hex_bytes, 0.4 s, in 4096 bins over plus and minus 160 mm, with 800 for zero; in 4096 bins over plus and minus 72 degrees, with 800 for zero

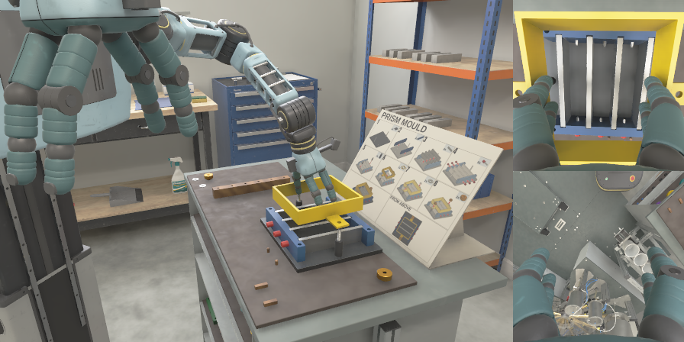R -110 84 288, 0 100 0, 46 0 89, 112, tips 19 -66 131, 19 66 131, -19 66 131, -19 -66 131. L 134 419 880, 23 97 10, 34 1 -94, 109, tips 19 63 133, 19 -62 133, -19 -62 132, -19 63 132. Base. Camera 539, -1 37 93, 100 3 0

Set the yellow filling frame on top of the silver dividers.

8008008008008008000008008008008008008008008008008008008007F980881380180C80A0007F48227DA8007E27E68007E27F180081F7E6800800800
